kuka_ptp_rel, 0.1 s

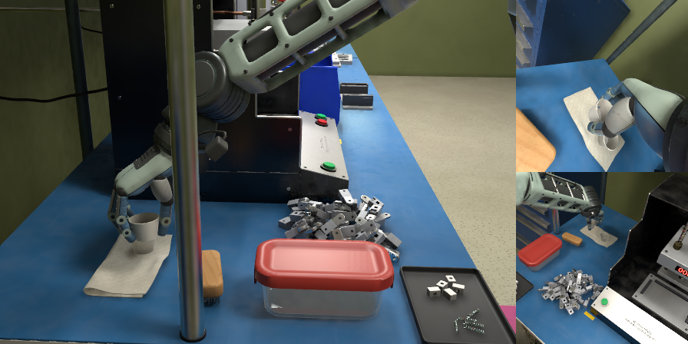R joints -4 19 -6 104 37 27 -52, 917 -33 68, 0 0 -100, 93 37 0, 26, tips 13 17 104, 18 56 105, 3 56 105, -10 50 102, -23 52 92. Camera 721 669 434, 5 -93 -37, -100 -6 0

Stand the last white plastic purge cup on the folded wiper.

PTP_REL {A1 0.37, A2 1.21, A3 0.85, A4 -0.10, A5 0.66, A6 -1.20, A7 -0.64}
GRIP(11.8)
